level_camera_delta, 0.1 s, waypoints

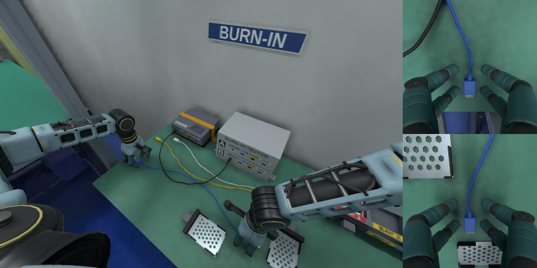R 139 553 127, -1 100 1, 56 0 83, 30, tips 19 -23 131, 19 23 131, -19 23 131, -19 -23 131. L -269 553 406, 1 100 -1, -56 -1 -83, 30, tips 19 23 131, 19 -24 131, -19 -23 131, -19 23 131. Base. Camera 576, 0 70 72, 100 0 0

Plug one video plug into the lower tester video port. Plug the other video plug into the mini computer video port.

R499508500500500500492t500504500i500496500m500496500r500504500 L500508500500501500493t500496500i500503500m500504500r500496500 B500500500
